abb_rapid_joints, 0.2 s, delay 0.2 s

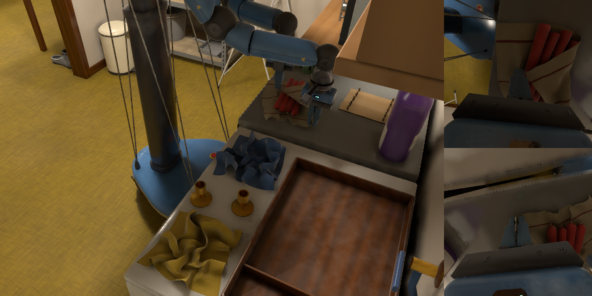R joints -8 29 58 0 -87 -81, 598 -141 884, -1 0 -100, -100 1 1, 7. L joints -32 9 90 0 -98 -53, 428 0 893, 0 1 -100, 100 9 0, 0. Torso joints 796. Base. Camera 757 -1108 1610, -33 66 -67, 89 45 0
T_ROB_R: MoveAbsJ [-8.2,29.2,57.6,0.1,-87.1,-81.2], vmax, fine, tool0;
T_ROB_R: g_MoveTo 6.9;
T_ROB_L: MoveAbsJ [-31.9,8.5,89.7,-0.3,-98.4,-52.9], vmax, fine, tool0;
T_ROB_L: g_MoveTo 0.0;
Set_torso [796.4];
Set_base [0.0,0.0,0.0];

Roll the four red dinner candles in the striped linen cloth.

T_ROB_R: MoveAbsJ [-8.1,29.9,55.7,0.0,-85.9,-81.3], vmax, fine, tool0;
T_ROB_R: g_MoveTo 4.1;
T_ROB_L: MoveAbsJ [-32.0,8.6,89.8,-0.2,-98.6,-52.9], vmax, fine, tool0;
Set_base [0.0,0.1,0.0];
